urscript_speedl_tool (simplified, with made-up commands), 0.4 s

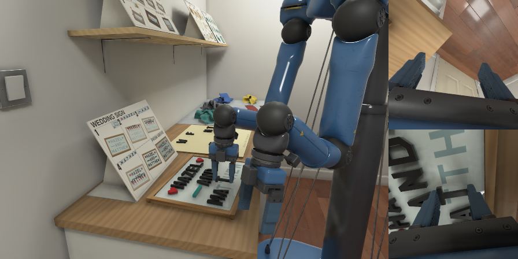R 94 420 826, 0 100 1, 94 1 -35, 49. L 131 355 508, -17 98 -12, 30 -6 -95, 94. Base. Camera 463, -1 28 96, 100 2 0

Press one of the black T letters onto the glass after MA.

right: speedl(in_tool([-0.033, 0.015, 0.007, 0.00, 0.00, 0.01]), a=5)
right: rq_move(149)
left: speedl(in_tool([0.000, 0.000, 0.000, 0.00, 0.00, 0.00]), a=5)
left: rq_move(0)
set_base([0.000, 0.000, 0.000])
